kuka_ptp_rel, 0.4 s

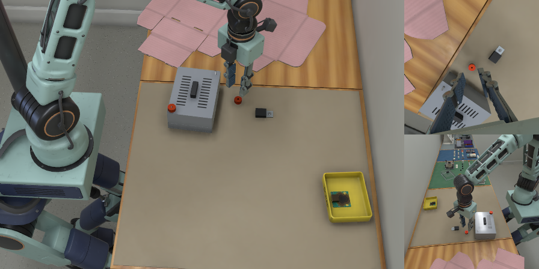R joints -41 21 -19 106 8 55 -31, 444 200 77, 0 0 -100, 76 -65 0, 33. Torso joints 237. Base. Camera 417 -712 1176, -4 56 -82, 100 6 -1

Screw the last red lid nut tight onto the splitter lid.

PTP_REL {A1 0.48, A2 2.34, A3 0.65, A4 0.22, A5 0.33, A6 -2.19, A7 -1.20}
